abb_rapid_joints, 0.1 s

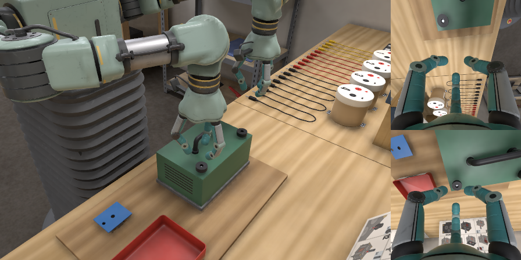R joints 101 14 -93 77 -116 111 158, 552 -37 193, 0 0 -100, 65 76 0, 38, tips 0 -27 147, 23 13 147, -23 13 147. L joints 106 39 -96 91 -115 115 -141, 529 218 227, -1 -1 -100, -91 -41 1, 37, tips 0 27 146, 23 -13 146, -23 -13 146. Torso joints 332. Base. Camera 869 -458 632, -50 63 -60, 77 63 2
T_ROB_R: MoveAbsJ [100.5,13.6,-93.4,77.4,-116.1,111.3,158.1], vmax, fine, tool0;
T_ROB_R: g_MoveTo 37.7;
T_ROB_R: Set_thumb [0.0,-27.0,146.9];
T_ROB_R: Set_index [23.1,13.4,146.5];
T_ROB_R: Set_middle [-23.2,13.4,146.5];
T_ROB_L: MoveAbsJ [106.5,38.5,-95.8,91.2,-115.0,115.2,-141.3], vmax, fine, tool0;
T_ROB_L: g_MoveTo 36.9;
T_ROB_L: Set_thumb [0.0,26.8,146.4];
T_ROB_L: Set_index [22.8,-13.1,146.2];
T_ROB_L: Set_middle [-22.7,-13.1,146.2];
Set_torso [331.8];
Set_base [0.0,0.0,0.0];

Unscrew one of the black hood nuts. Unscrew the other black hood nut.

T_ROB_R: g_MoveTo 38.1;
T_ROB_R: Set_thumb [0.0,-26.9,147.0];
T_ROB_R: Set_index [23.4,13.7,146.7];
T_ROB_R: Set_middle [-23.4,13.7,146.7];
T_ROB_L: MoveAbsJ [106.8,38.4,-96.1,91.1,-115.1,115.4,-141.7], vmax, fine, tool0;
T_ROB_L: g_MoveTo 37.3;
T_ROB_L: Set_thumb [0.0,26.8,146.0];
T_ROB_L: Set_index [23.1,-13.2,146.3];
T_ROB_L: Set_middle [-23.1,-13.2,146.3];
Set_base [0.1,0.1,0.0];
